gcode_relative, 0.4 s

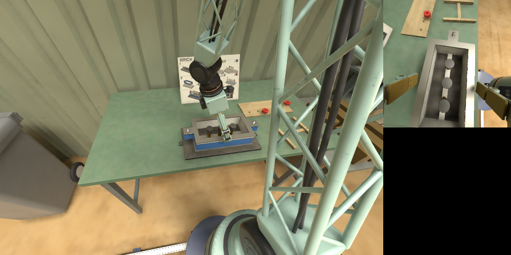R 513 -52 108, -1 -33 -95, -100 4 -1, 176. Base. Head -11 48. Camera 59 195 648, 66 -13 -74, -19 -98 0

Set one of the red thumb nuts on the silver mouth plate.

G91 G1 X11.4 Y-31.5 Z52.8 A2.5 B-0.8 C7.3 S128.3
